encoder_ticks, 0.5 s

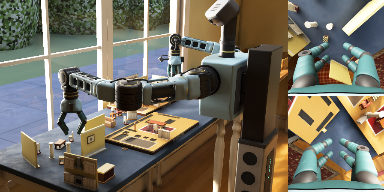R joints 94 66 -81 95 -88 102 -108, 482 -358 201, 0 0 -100, 73 -69 0, 16, tips 19 -17 131, 19 16 131, -19 16 131, -19 -17 131. L joints 84 64 -80 77 -93 94 -126, 517 431 132, -1 -1 -100, -75 -66 1, 33, tips 19 25 131, 19 -24 131, -19 -24 131, -19 24 131. Torso joints 650. Base. Camera -484 1483 671, 51 -81 -27, -84 -54 1
3113,2803,1126,3126,1052,3208,820,16,19,-17,131,19,16,131,-19,16,131,-19,-17,131,3004,2780,1139,2927,991,3119,615,33,19,25,131,19,-24,131,-19,-24,131,-19,24,131,650,0,0,2048

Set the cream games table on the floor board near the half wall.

3114,2804,1126,3126,1053,3209,820,17,19,-17,131,19,16,131,-19,17,131,-19,-16,131,2924,2710,1121,2717,973,3006,409,33,19,25,131,19,-24,131,-19,-24,131,-19,24,130,651,0,0,2048
